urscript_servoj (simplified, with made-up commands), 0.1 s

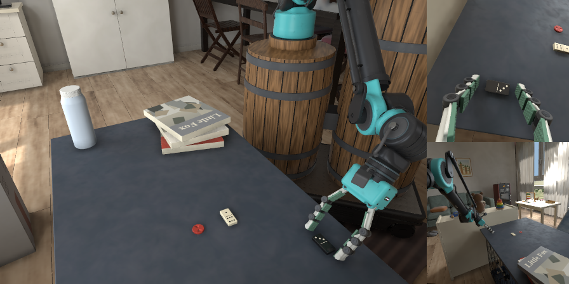R joints -112 78 133 -36 76 -109, 17 839 40, 44 43 -79, 71 -71 0, 74. Camera 89 1315 545, 29 -80 -53, -94 -33 -3
servoj([-1.9494, 1.3572, 2.3156, -0.6263, 1.3252, -1.8983])
rq_move(93)

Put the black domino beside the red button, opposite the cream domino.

servoj([-1.9486, 1.3525, 2.3216, -0.6259, 1.3184, -1.8942])
rq_move(181)
